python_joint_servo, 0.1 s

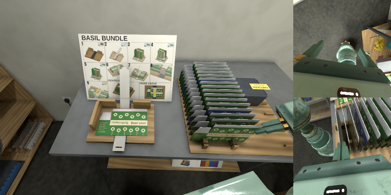R joints 106 119 -121 106 -71 85 -127, 243 -440 111, 22 76 -61, 96 -28 0, 2. L joints 67 8 78 96 60 141 69, 310 585 102, -6 -5 -100, 67 -74 0, 110. Torso joints 352. Base. Head -15 50. Camera 135 -20 534, 62 -17 -77, -26 -97 0
right.servo_j([1.848, 2.069, -2.120, 1.856, -1.235, 1.489, -2.215])
right.gripper.move(0.002)
left.servo_j([1.168, 0.147, 1.364, 1.667, 1.044, 2.467, 1.209])
left.gripper.move(0.110)
torso.move(0.352)
base.move(0.000, 0.000, 0.000)
head.move(-0.262, 0.872)

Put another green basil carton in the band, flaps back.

right.servo_j([1.851, 2.066, -2.125, 1.853, -1.236, 1.484, -2.215])
right.gripper.move(0.000)
left.servo_j([1.166, 0.146, 1.363, 1.667, 1.045, 2.467, 1.211])
head.move(-0.260, 0.872)
